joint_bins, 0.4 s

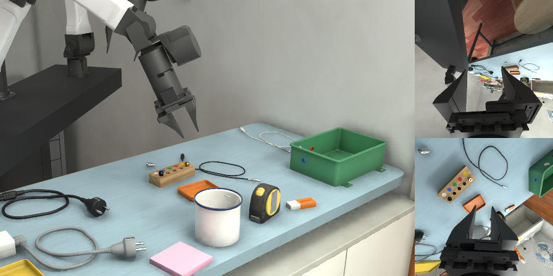R joints 5 29 94 32 92 81, 542 -223 123, 43 -1 -90, 88 24 42, 33. L joints 24 -5 113 59 53 -43, 274 120 216, -8 -63 -77, 93 23 -28, 75. Camera 778 -1341 514, -16 93 -34, 98 18 2

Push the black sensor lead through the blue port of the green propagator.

149 181 73 103 173 41 71 128 128 128 128 128 128 255
